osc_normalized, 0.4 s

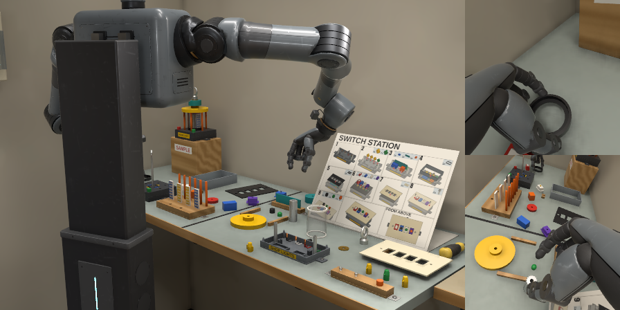R 404 -349 187, -32 13 -94, 56 82 -8, 23, tips 17 19 124, 26 74 125, 6 44 75, -13 40 67. L 609 387 31, 19 -33 -93, -78 -62 6, 40, tips 16 -8 124, 27 -85 125, 6 -44 69, -13 -40 61. Base. Camera -1151 -834 581, 89 41 -21, 42 -91 -1

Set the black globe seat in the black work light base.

[0.000, 0.000, 0.000, 0.000, 0.000, 0.000, 0.52, 0.000, 0.000, 0.000, 0.000, 0.000, 0.000, 0.000, 0.000, 0.000, 0.000, 0.000, 0.000, -0.133, -0.132, 0.501, 0.000, 0.000, 0.000, 0.49, 0.001, -0.006, -0.004, 0.000, 0.000, 0.000, 0.000, 0.000, -0.022, -0.001, -0.007, -0.022, 0.000, 0.000, 0.000]
